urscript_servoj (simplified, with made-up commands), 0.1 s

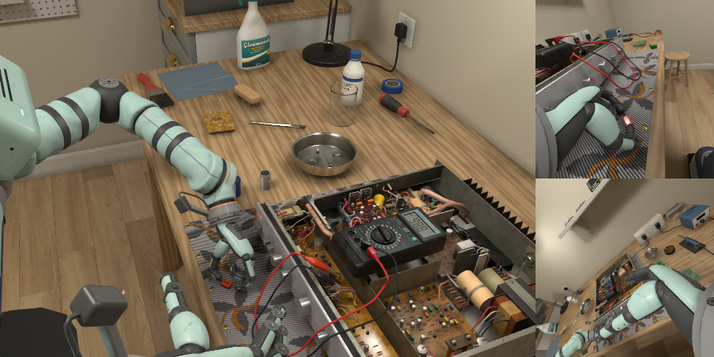R joints 40 77 54 124 -111 114 -98, 391 -301 1181, 31 93 -18, 84 -36 -40, 81, tips 13 -10 103, 18 89 104, 3 90 105. L joints 88 66 -77 110 124 -42 18, 485 55 802, -42 -34 -84, -63 77 0, 16, tips 14 -19 91, 14 -59 91, 5 -37 62. Torso joints 115. Camera 317 -610 1542, 28 76 -59, 94 -34 0
right: servoj([0.7060, 1.3370, 0.9459, 2.1622, -1.9430, 1.9929, -1.7048])
right: rq_move(0)
right: set_thumb([0.013, -0.010, 0.103])
right: set_index([0.018, 0.089, 0.104])
right: set_middle([0.003, 0.090, 0.105])
left: servoj([1.5288, 1.1508, -1.3445, 1.9124, 2.1719, -0.7257, 0.3059])
left: rq_move(203)
left: set_thumb([0.014, -0.019, 0.091])
left: set_index([0.014, -0.059, 0.091])
left: set_middle([0.005, -0.037, 0.062])
set_torso([0.115])

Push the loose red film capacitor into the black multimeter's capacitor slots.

left: servoj([1.5279, 1.1515, -1.3554, 1.9184, 2.1436, -0.7034, 0.3271])
left: set_index([0.014, -0.060, 0.091])
